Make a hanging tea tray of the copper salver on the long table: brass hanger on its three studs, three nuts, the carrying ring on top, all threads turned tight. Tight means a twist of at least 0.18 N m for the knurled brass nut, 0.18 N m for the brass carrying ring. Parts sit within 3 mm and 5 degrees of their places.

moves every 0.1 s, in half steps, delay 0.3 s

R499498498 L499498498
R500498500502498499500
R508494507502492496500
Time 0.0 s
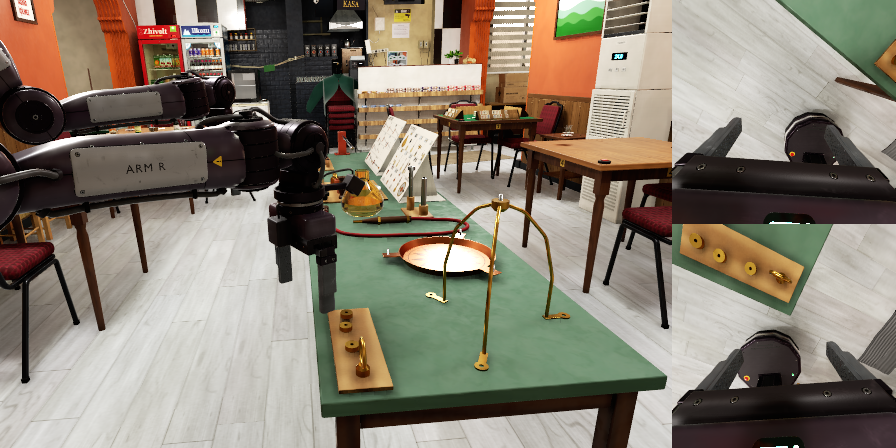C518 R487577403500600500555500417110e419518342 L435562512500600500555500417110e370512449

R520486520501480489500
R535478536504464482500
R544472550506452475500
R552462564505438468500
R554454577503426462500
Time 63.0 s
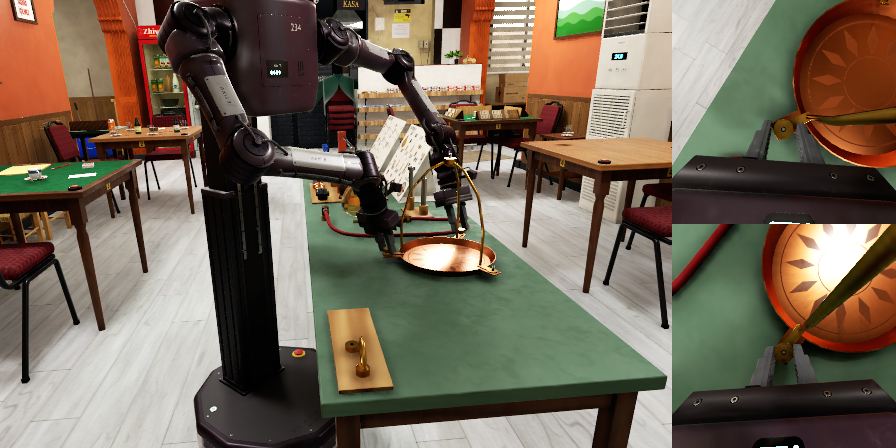C518 R533615544532593519552500415023e452539480 L592615580525593472426500433032e550495645

R498498501501510502500 L496498498502592499500
R498498501500454500500e514486479 L497498500502610499500
R497498500502410499500 L497498500502612499500
R496500498503392500500 L497500500500612497500
R496500501501390502500 L497500500500612497500e538522432
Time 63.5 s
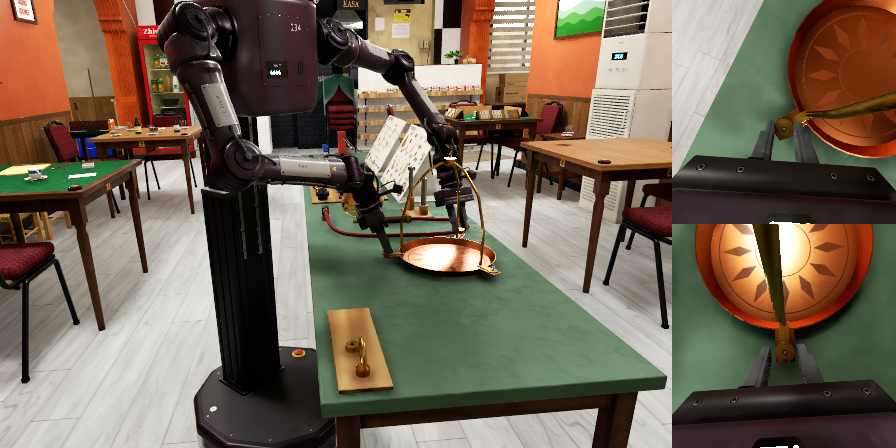C518 R534615544537593505514500401033e448543486 L592615580512592464405499468023e550495645

R497498502500390500500 L496500501500612497500
R496496501500396500468 L496500501498612497500
R496496501501438502500 L496500501498612497500
R496496501501492502500 L497500500499612496500
R496496501500550500500e470518491 L497500500499612496500
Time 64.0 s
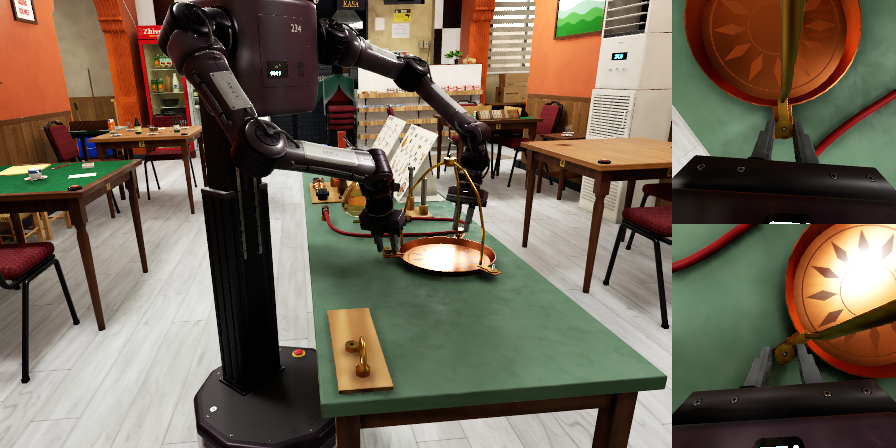C518 R534615544515593534592500460026e461533478 L592615580473592472427500568023e559500630

R497496500500592500500 L497498500499604496510
R497496500500608500500 L499498498499562496509
R499496498500612500500 L499498498499508498500
R500496500500612500500 L497498500500452500500
R497496500500604500510 L495500504500408500500
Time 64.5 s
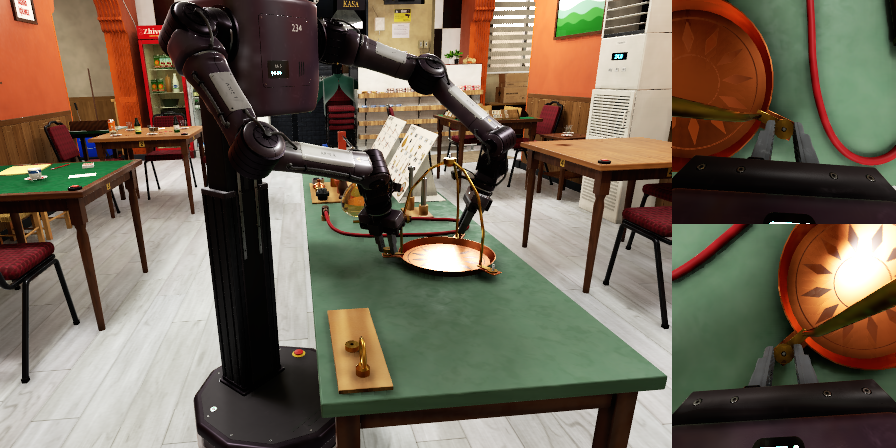C518 R534615544524593529576500435025e459534478 L592615580463593506518501598023e566501603

R497496500500562500507 L497500502500390500500
R497496502500510500500 L497496500498388501500e474496601
R497498500502454499500e514484479 L498496497498388501500
R498500497503410500500 L499496496500388500500
R496500498501392502500 L500496497500388500500
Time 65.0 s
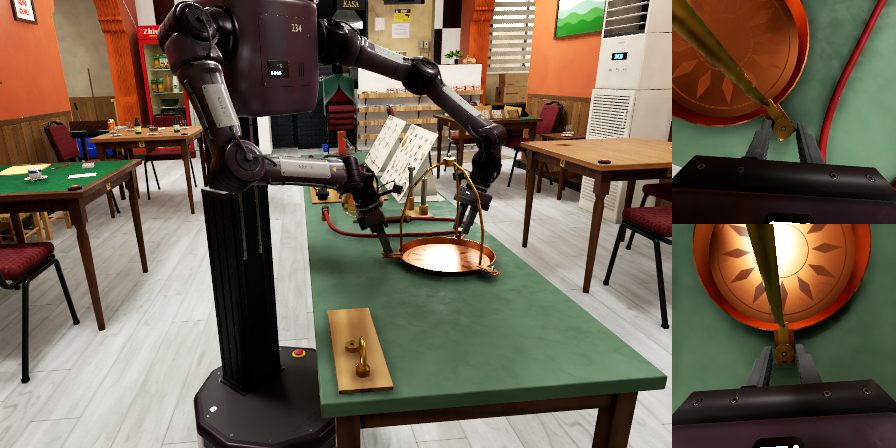C518 R534615544537593502507500400035e448543486 L592616580467593482453501588032e563502615

R496500501500390500500e566454477 L500496497498388501500
R497498502500390500500 L500498500498388501500
R497498500501398502468 L500498500497388500500
R497496500501440502500 L499498498497388500500
R496496498500492500500 L497498500498396501468
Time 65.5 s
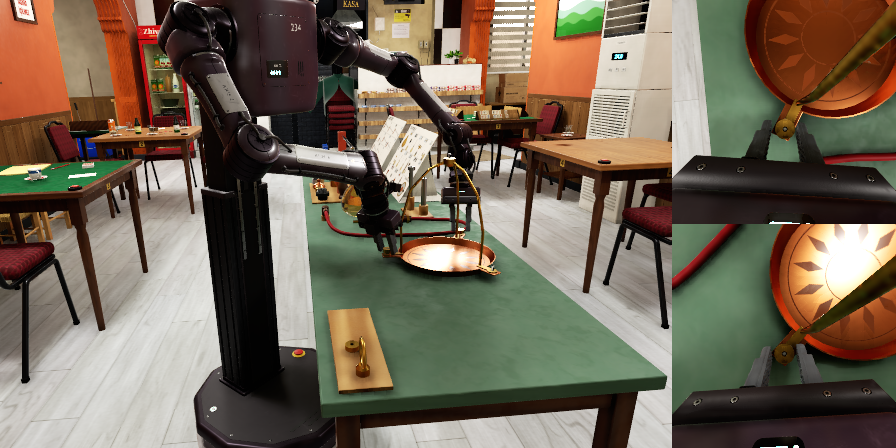C518 R533615544522593530582500442032e457535478 L592615580500593462400500500032e553497640

R496498498500548500500 L496496498500440500500
R499500498500590500500 L494496499500492500500
R499500498500608500500 L496498498500548500500
R499500498500612500500 L498500501500592500500e511496489
R499500498501612502500 L497500502500610497500
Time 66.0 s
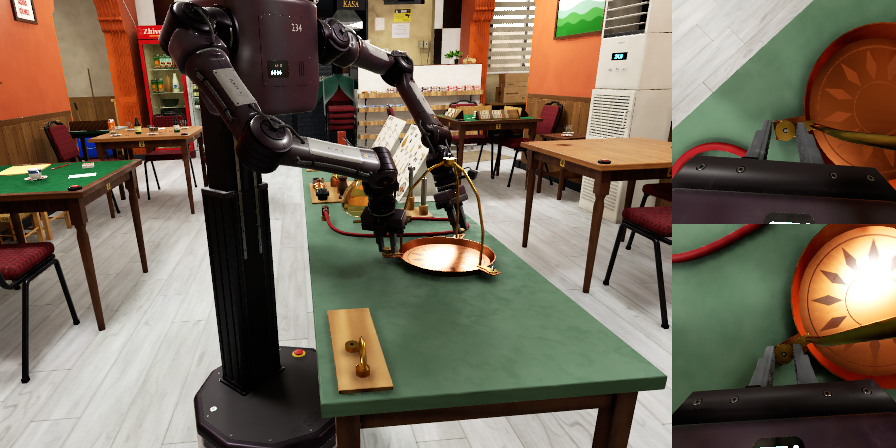C518 R533615544521593531582500443023e459534478 L592615579526592472429499429025e549496645

R497500500501604502510e473530541 L498498504500614497500
R496500501501562502509 L498500504500614497500
R496500501501508502500 L500500503500612497500
R497500500500452500500 L500500503502612496500
R497500500500410500500 L500500503502612496500
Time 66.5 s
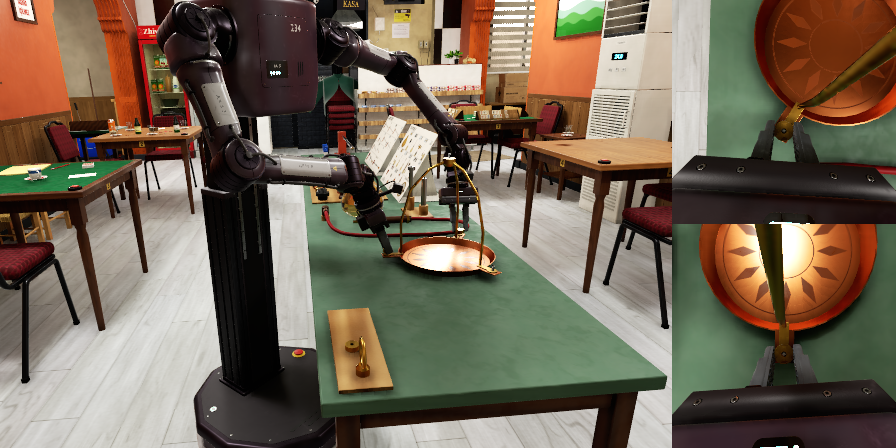C518 R534615544537593503508500400023e448543484 L592615579496592461401499510023e552496642

R497498500501392502500 L501500502499612496500e543508386
R497498502501390502500 L501500502498612497500
R497498502501388502500 L501500502499614496500
R496498501501396502468 L503498500499604496510
R497496500500440500500 L504498499499562498509
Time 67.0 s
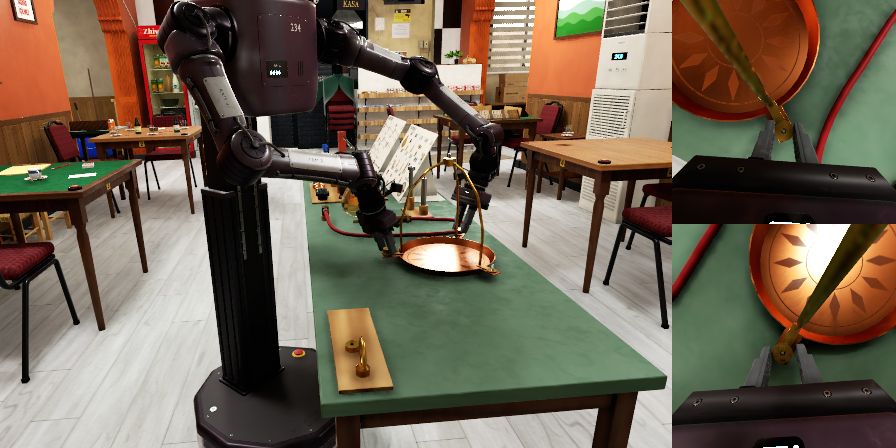C518 R534615544528593525567500426032e453538479 L591615580464592485462500592023e563501618

R497496500500492500500 L502498499499510498500
R497498500500548500500 L499498498499452498500
R498498501500592500500e439540487 L496498498500408500500
R500498500500608500500 L496496501500392500500
R500498500500612500500 L496496501500388500500
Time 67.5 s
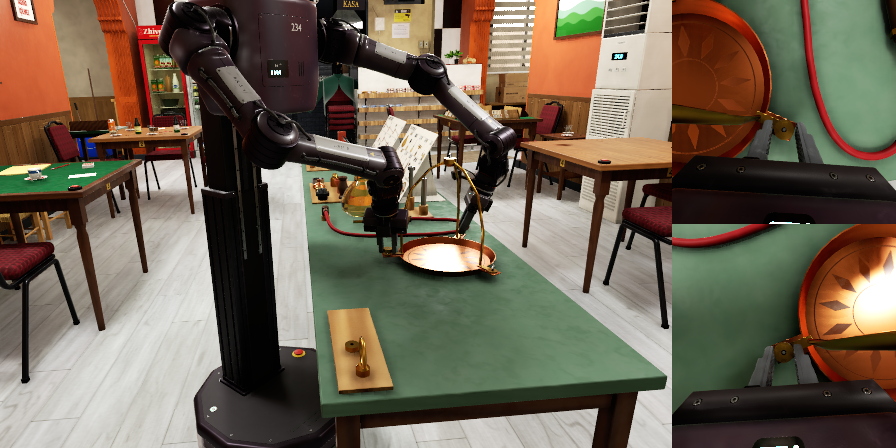C518 R533615544514593534592500461025e463531479 L592616580462593500503501600032e566501604

R500498500500614500500 L498496501498388501500
R499498498502604499500 L502496499498388501500e460484592
R497496500503564500500 L500496497500388500500
R497496500501522502500 L499496496500388500500
R498496497500506500500 L500498497497388500500
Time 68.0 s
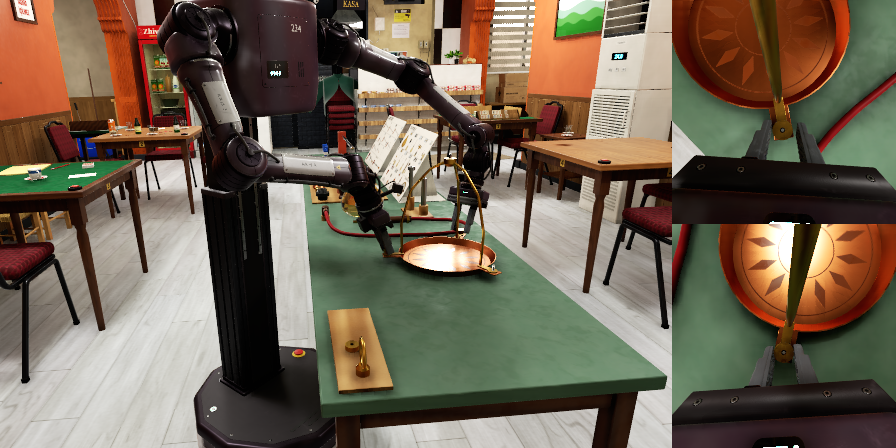C518 R534615544536593508522499403025e450541482 L592615580477593470420500561032e559502627

L499498498497388500500
L497498500498388501500
L497498500498396501468
L497498500500440500500
L497498500
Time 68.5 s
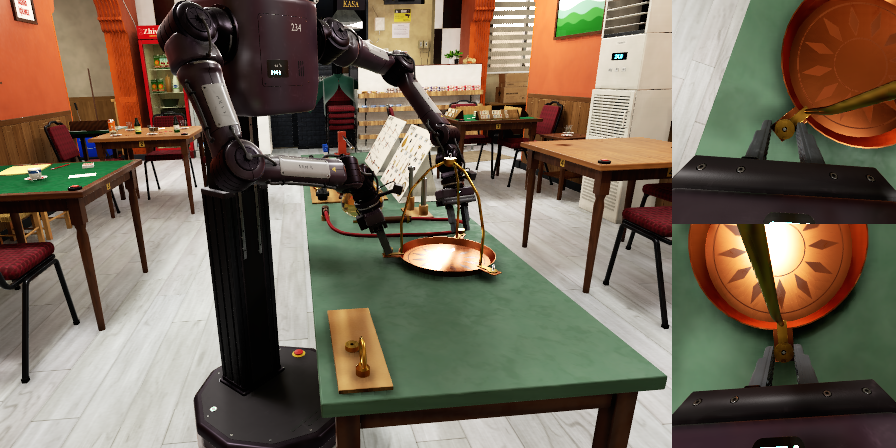C518 R533615544537593501504500400025e448543486 L592615580516593465409500458032e550496644

hold
L497498502500502500500
hold
hold
hold
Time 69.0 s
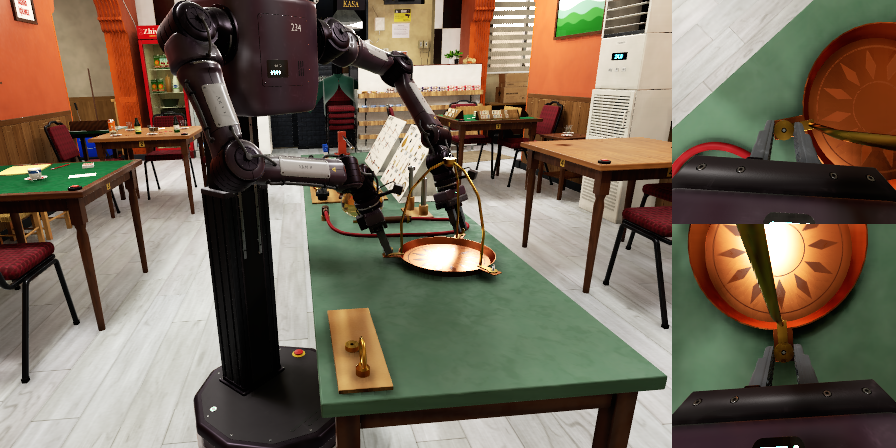C518 R533615543537593501504500400025e448543486 L593615580527592473431499428025e549496645

hold
R497498500500498500510 L497498500500548500500
R498498501500488500507 L497498500500596500500e511496489
R498498501502448499500 L497498500500610497500
R498498501502408499500e532470460 L497498500500612497500
R497498500500392500500 L497500500500612497500
R494500499500390500500 L497500500500612497500
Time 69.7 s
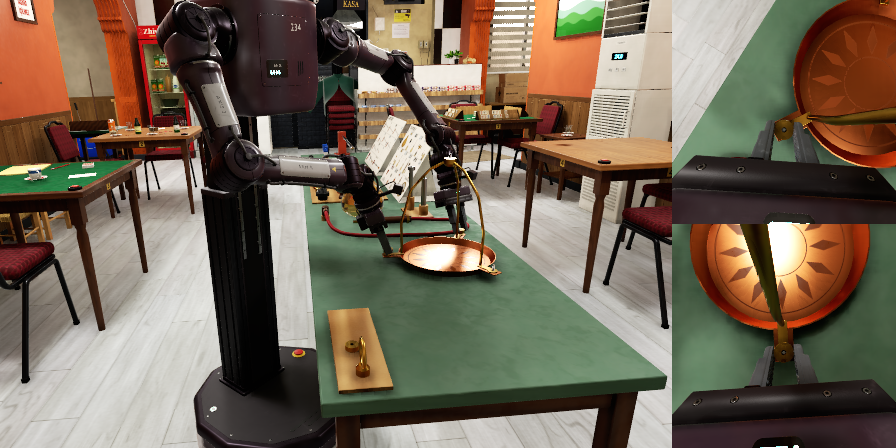C518 R534615544536593505514500401035e448542484 L592615580511592464405499468023e551496643

R494500502500388500500 L497500500499612496500
R494498499501398502468 L497500500499612496500
R494496499501440502500 L497500500499612496500e543508388
R494498499500492500500 L499500498499612496500
R496498501500548500500 L500500500499612496500
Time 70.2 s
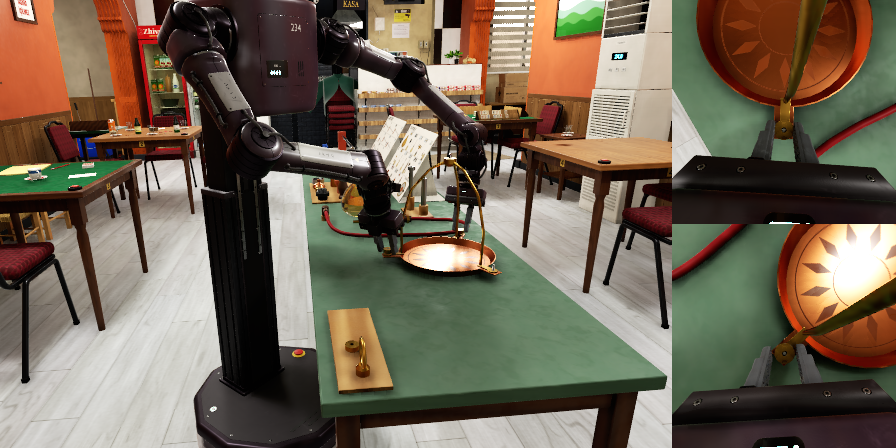C518 R533615544519593533587500451032e461533478 L592615580476592469420499560023e558501630

R497498500500590500500e443538491 L500500500499604496510
R497498500500608500500 L502498499499562496509
R497498500500612500500 L500498497499510498500
R497498500501612502500 L497498500499452498500
R497498500501604502510 L496500501500408500500
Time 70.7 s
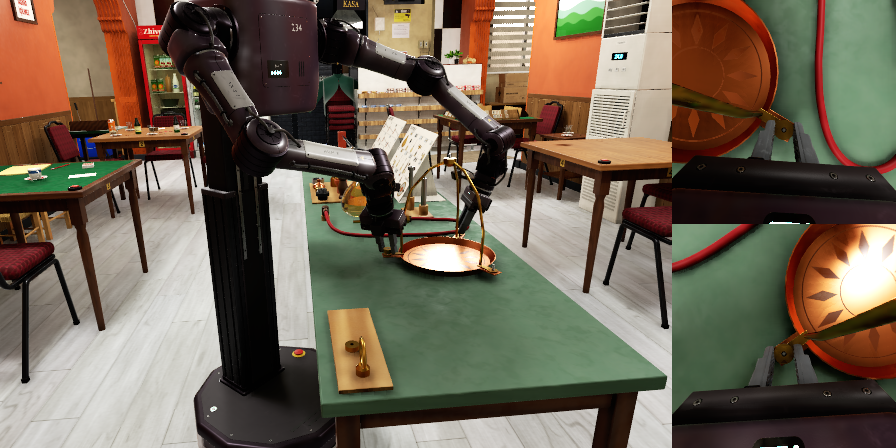C518 R534615544525593529576500435025e456536478 L591615580462592506517501598023e566501601

R496498501501564502507 L497498500500390500500
R496498501501510502500 L498498497500388500500
R497498500500454500500e517484477 L499496496498388501500
R497498500502410499500 L499496496498388501500e461484593
R497498500502392499500 L500496497500388500500
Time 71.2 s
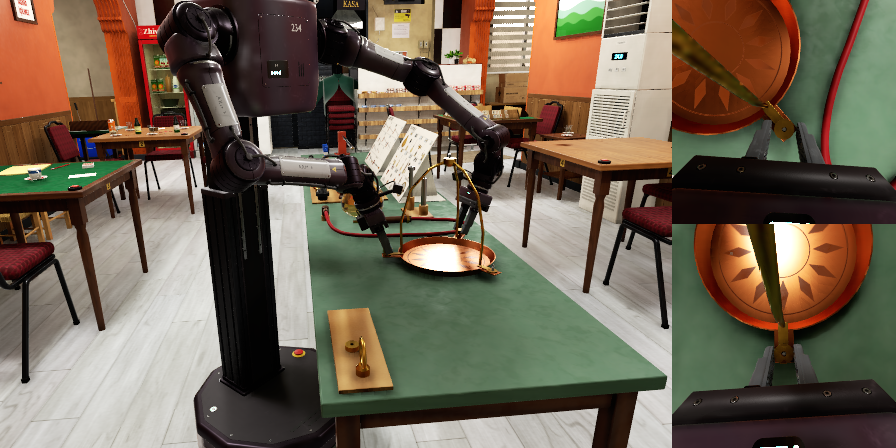C518 R534615544537593502507500400025e448543486 L592616580467593482453501588032e561502622

R497498500500390500500 L500496497498390501500
R497498500500390500500 L499496498497390500500
R496498498500398500468 L497498500497388500500
R496498498500440500500 L499498498498388501500
R497498500500492500500 L499498498498396501468
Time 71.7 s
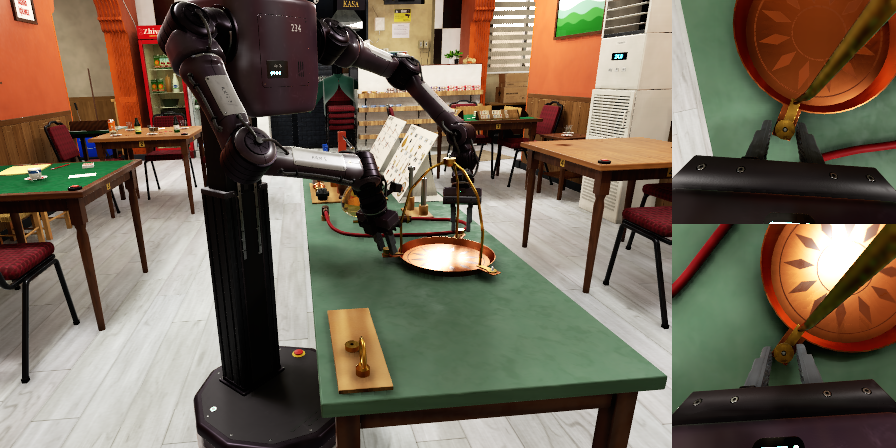C518 R533615544525593528575500434032e457535478 L592615580496593463401500511032e553498640

R497498500500548500500 L496496498500438500500
R499498498500592500500 L494496499500492500500
R499498498500610500500 L496498501500550500500
R500498500500612500500e446540522 L496498501500592500500
R500498500501612502500 L497498502500610497500
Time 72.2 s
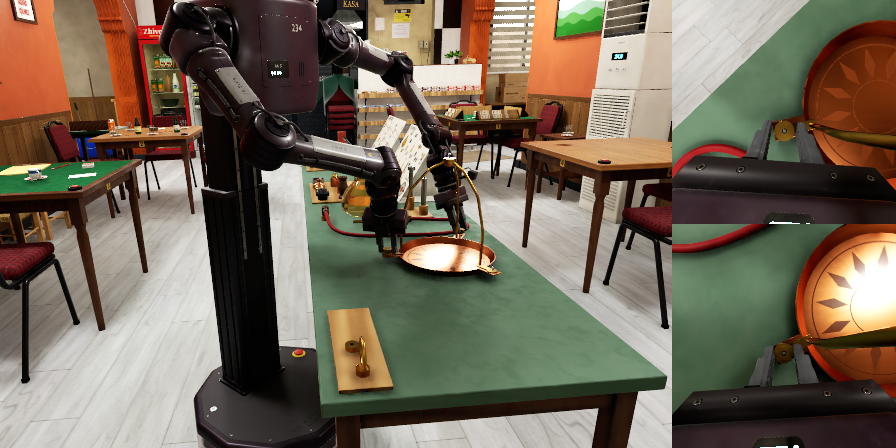C518 R533615544518593533588500452025e459534478 L593615580527593473431499428025e549496646

R499498498501604502510 L498498501500614497500e524514466
R497498500500562500507 L498500501500612497500
R497498500500510500500 L498500501500612497500
R499498498501454502500e514484482 L498500501500612497500
R497500500501410502500 L498500501500612497500
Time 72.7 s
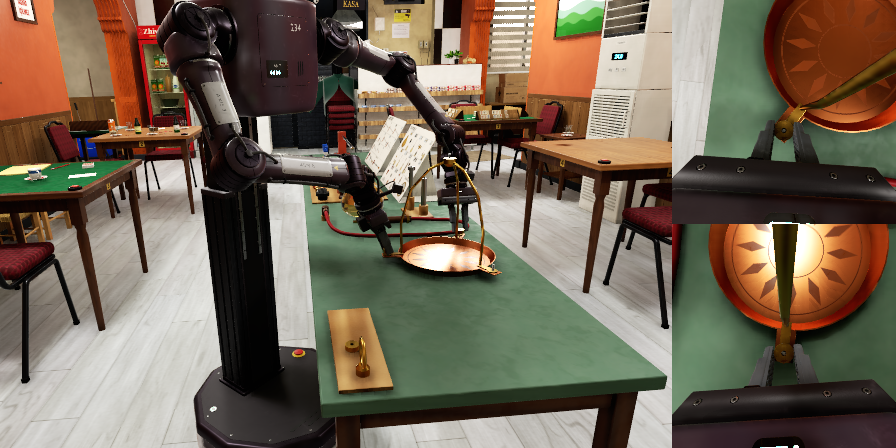C518 R534615544537593505514500401025e448543484 L592615580500592461400499500023e552497642

R497500500500392500500 L499500498499612496500
R496498501500388500500 L499500498499612496500
R495498504501388502500 L500500500499612496500
R496498501501398502468e581446510 L502498499498604497510
R497496500500440500500 L502498499499562498509
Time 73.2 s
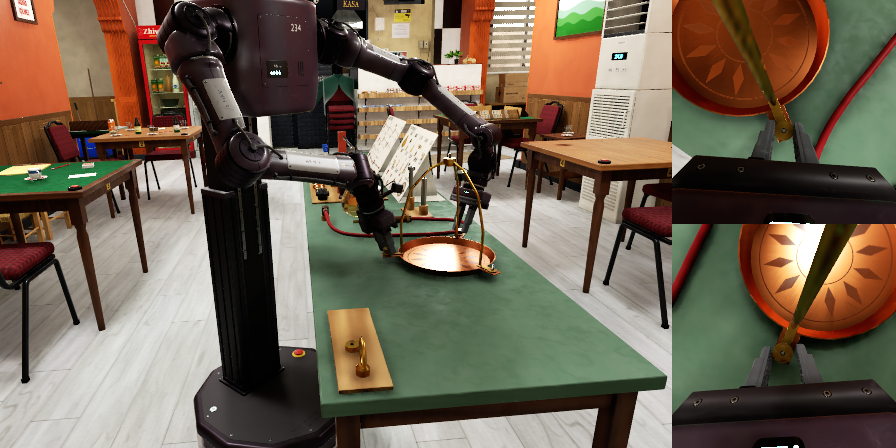C518 R534615544530593522559500419032e453538479 L591615580466592481452500588023e562503618

R497496500500492500500 L500498497499510498500
R496496501500548500500 L499498498499452498500
R497496500500590500500 L494498499500408500500e492502567
R498496501500608500500 L493496501500392500500
R498496501500612500500 L494496499500388500500
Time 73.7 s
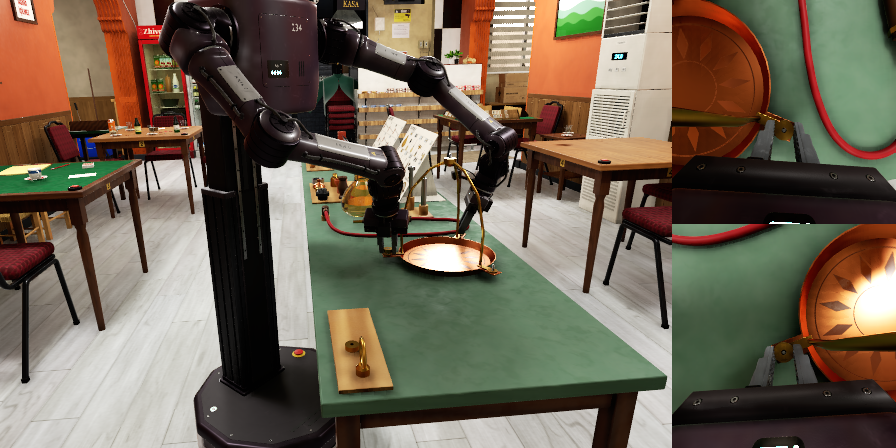C518 R533615544510593536596500474023e467529479 L592615580462593506518501598031e565502601

R500496500500612500500 L500496500500386500500
R499496498500604500510e473528541 L502496499498388501500
R499496498500562500509 L500498497498388501500
R499496498500510500500 L500498497498388501500
R499496498502454499500 L499496498498388501500
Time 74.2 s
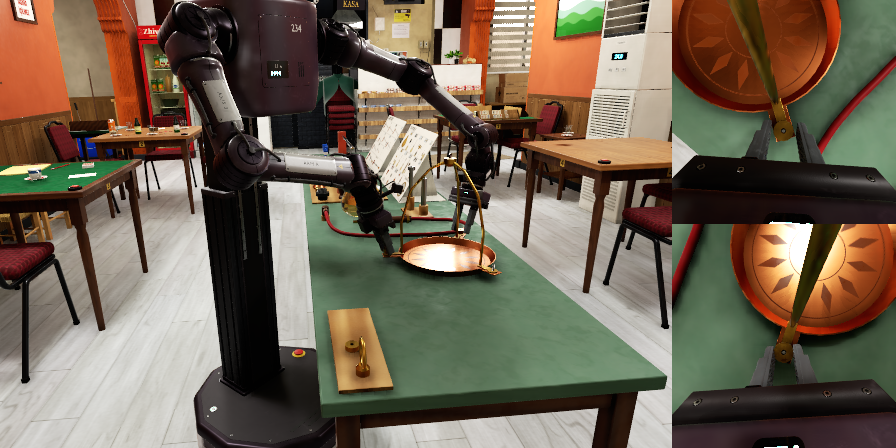C518 R533615544535593512532500405023e449541482 L592616580475593473427500569032e559502628

R497498500502410499500 L499496498500388500500
R497500500500392500500 L499498498500388500500
R496500501501388502500e567452478 L499498498497396500468e496498505
R496500501501388502500 L498498501497440500500
R497498500500398500468 L498498501500492500500
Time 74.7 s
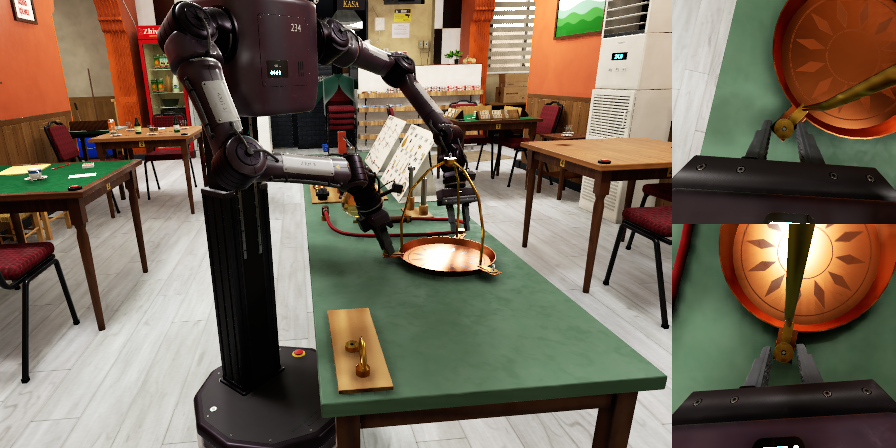C518 R534615544535593515541500409032e450540481 L592615580512593464405500468032e550496645

R496498501500440500500 L496500501500548500500
R496498501500492500500 L494498499500592500500
R497498502500548500500 L494498499502608499500
R497498500500590500500 L496498501500612497500
R499498498500610500500 L494498502500614497500
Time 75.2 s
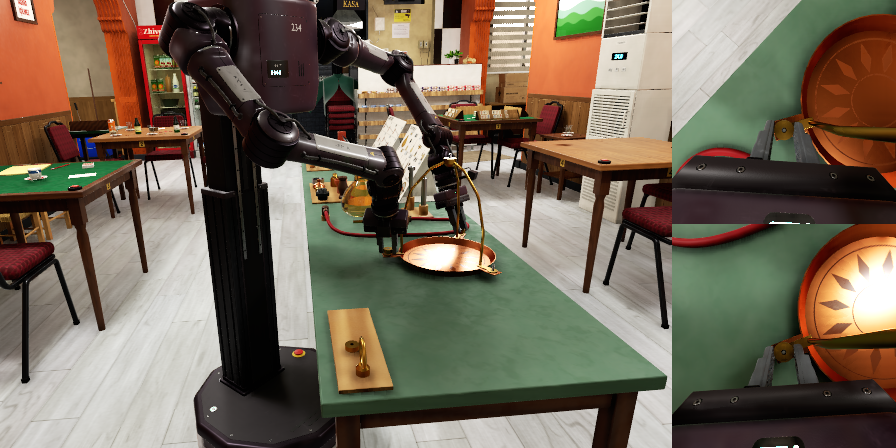C518 R533615544509593537597500476025e467529479 L593615580522592468420499440024e549495645

R499498498500614500500e444544523 L496500501500612497500
R500498500501612502500 L496500501500610497500
R499498498501604502500 L497500500499612496500e547514398
R497498500501566502500 L497500500499612496500
L499500498499612496500
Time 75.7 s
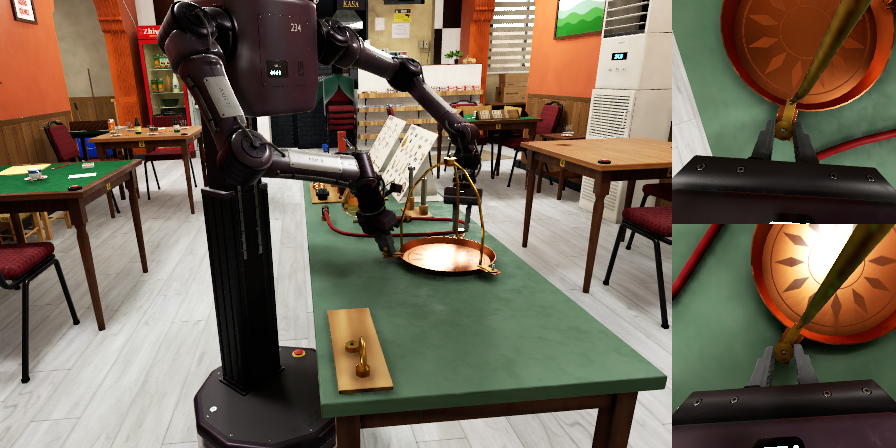C518 R533615544532593519551500414025e452539480 L592615580483592465409499542023e555501635

L499500498499612496500
L500498497499604496500
L502498496500564497500
L500498497
hold
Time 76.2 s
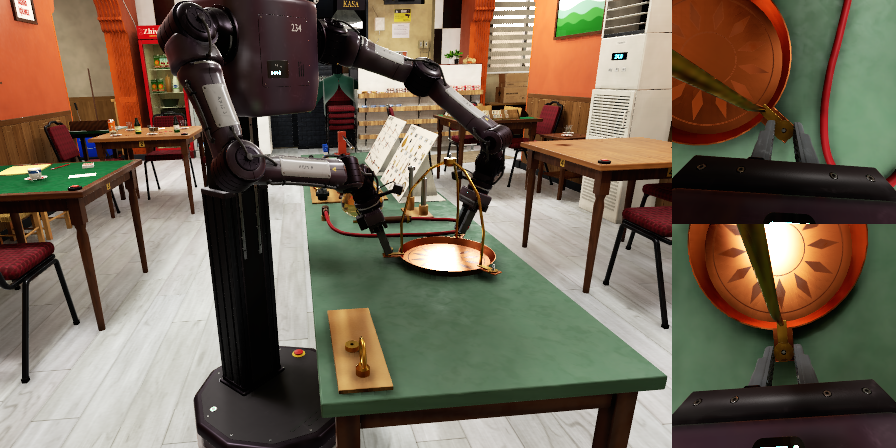C518 R533615544537593502504500400025e448543486 L591615581462592500503501600023e565502603

hold
hold
hold
R498496497
hold
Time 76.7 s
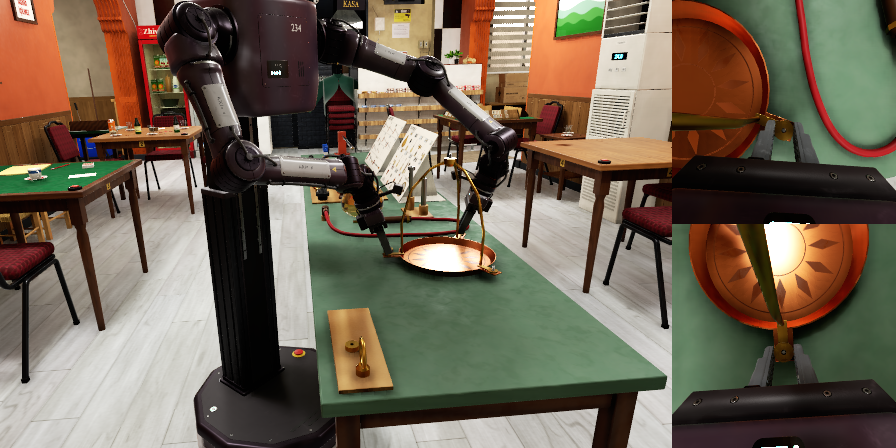C518 R534615544537593502504500400025e448543486 L592615580463592507522501598023e566502600

R498496497499502498500
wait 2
R498496497500498500510 L499498498499498498510
R498496497500486500507 L499498498499488498509
R499496498500448500500e516484475 L499498498499448498500
R497496500499410498500 L498500497500408500500
R496500501500392500500 L496500498500390500500
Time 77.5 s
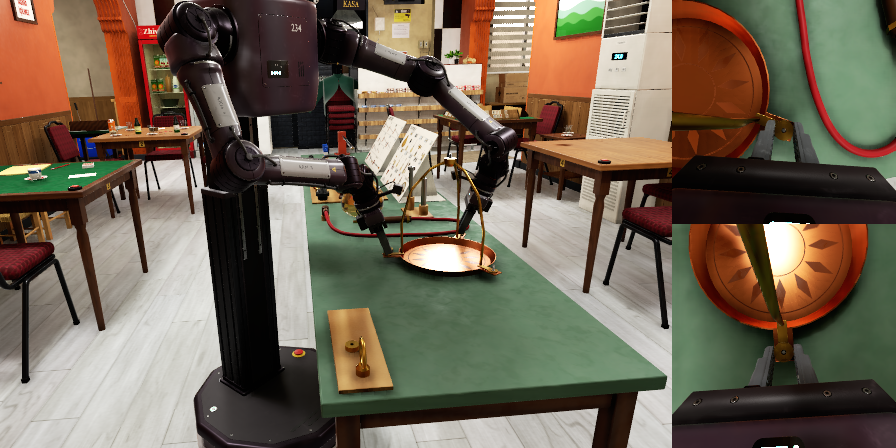C518 R534615544537593502504501400025e448543486 L592615580463592507521501598023e566502600

R497500502501388502500 L497498500500388500500
R495496504500388500500 L500496503500388500500
R494496499500398500468e580446509 L498496501498386501500
R496496498501440502500 L500496500498386501500
R494498499501492502500 L499496498498388501500e468474563
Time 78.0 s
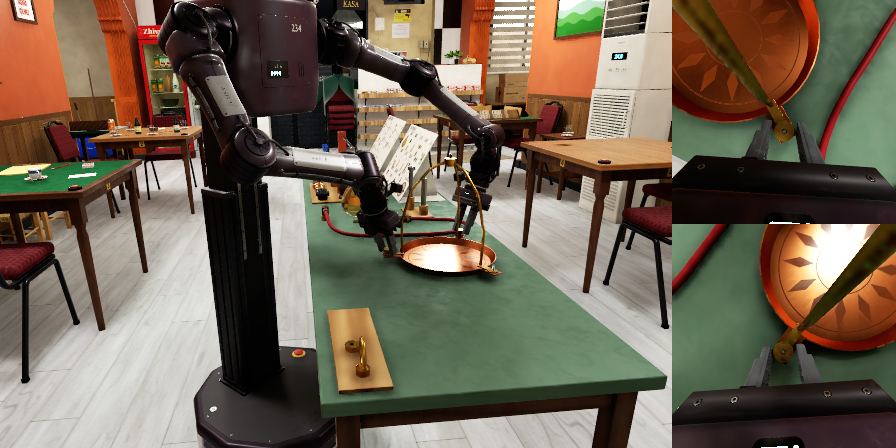C518 R534615544524593528575500434032e457536478 L592616579469593478444501583032e561503621

R496498501500548500500 L498494497500388500500
R497498500500592500500 L496494498500388500500
R497498500500610500500 L497496500498388501500
R499498498500612500500 L498498501497396500468
R500498500500612500500 L500500503499438498500
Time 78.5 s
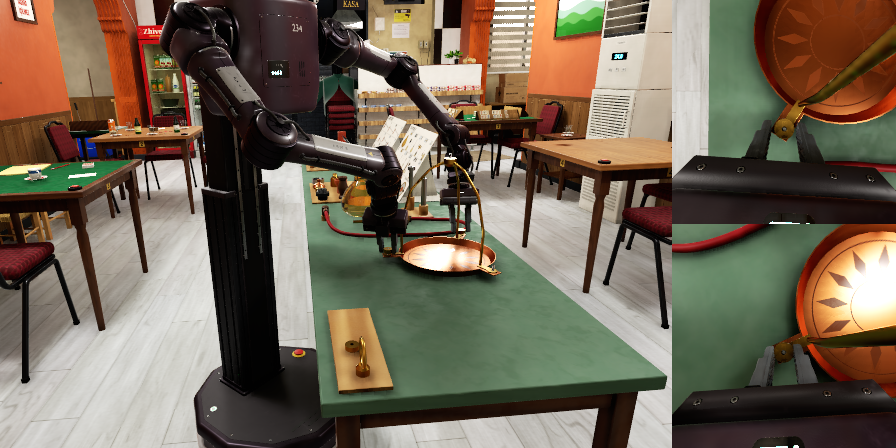C518 R533615544514593534592500461024e464531478 L593616580504593463401500490032e551497643

R499498498500604500510e472530542 L498500501500492500500
R499498498502562499509 L499500498500550500500
R499498498502510499500 L497500500500592500500
R500498500501454502500 L497500500502610499500
R498498501501410502500 L496500501502612499500
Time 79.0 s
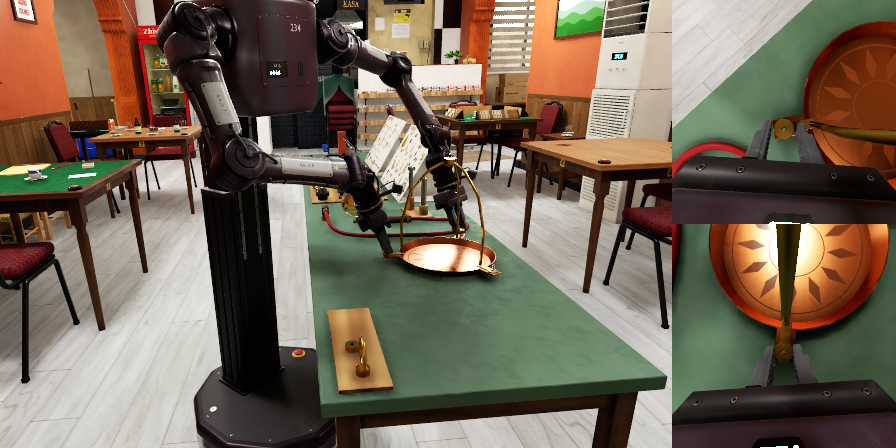C518 R533615544537593503509500400023e448543485 L592615580525592471425499434024e549496646

R497500500500394500500e547460463 L496500501500612497500
R496500498500390500500 L496500501500612497500e538524432
R496498501501388502500 L496500501500612497500
R496498501501398502468 L496500501500612497500
R496496501501440502500 L496500501498612497500
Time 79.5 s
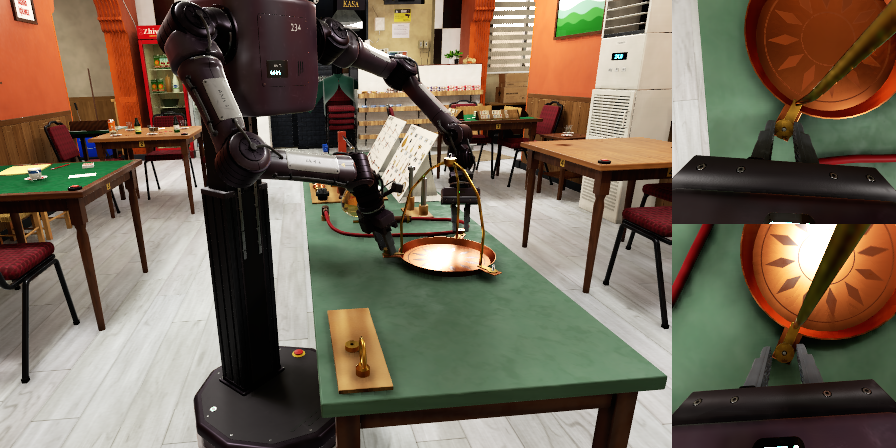C518 R534615544530593522559500419032e454538479 L592615580492592462402500521023e553500639

R496496498500492500500 L497500500498612497500
R497498500500548500500 L497500500499614496500
R497500500500592500500 L497500500499604496510
R497500500500608500500 L499498498500562497509
R497500500500610500500 L499498498499510498500
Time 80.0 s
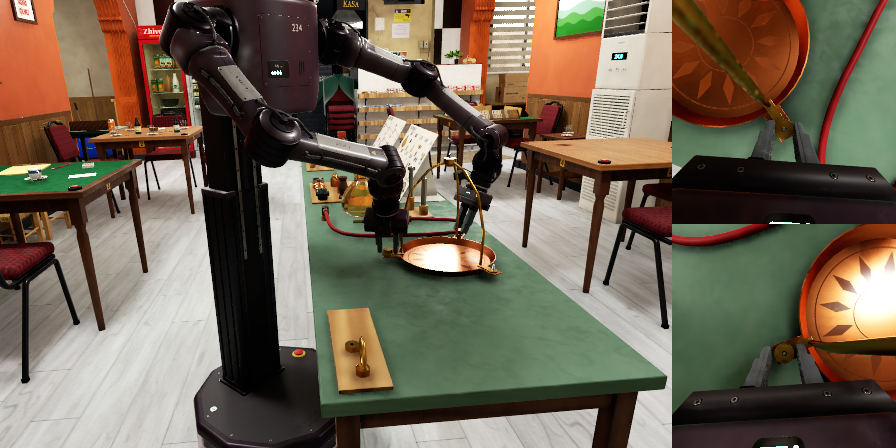C518 R533615544509593536596501474032e467529479 L592615580463592488472501596023e563503612

R497500500500612500500e456538534 L497500500499452498500
R497500500500604500510 L497500500500408500500
R497500500501562502507 L497498502498390501500e484502593
R496500501501510502500 L497496500498388501500
R498500501500452500500 L498496497500388500500
